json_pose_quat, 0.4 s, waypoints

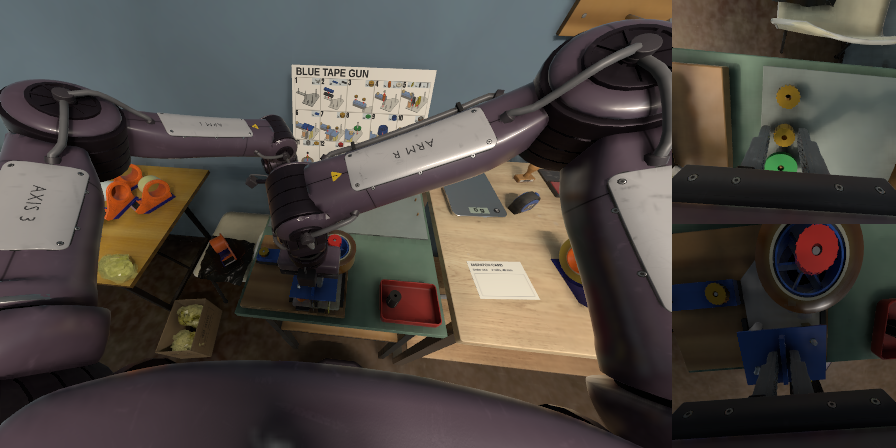R 328 77 959, 0 0 -100, 0 -100 0, 14. L 562 190 889, 0 0 -100, 100 0 0, 33. Base. Head 6 53. Camera 130 9 1439, 60 6 -80, 10 -100 0
{"right": {"position": [0.328, 0.077, 0.959], "rotation": [0.001, 1.000, 0.001, 0.001], "gripper": 0.014}, "left": {"position": [0.562, 0.190, 0.889], "rotation": [0.000, -0.708, -0.706, 0.002], "gripper": 0.033}, "base": [0.000, 0.000, 0.000], "head": [0.099, 0.918]}

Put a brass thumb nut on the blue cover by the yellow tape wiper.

{"right": {"position": [0.328, 0.077, 0.960]}, "left": {"gripper": 0.015}, "head": [0.101, 0.918]}
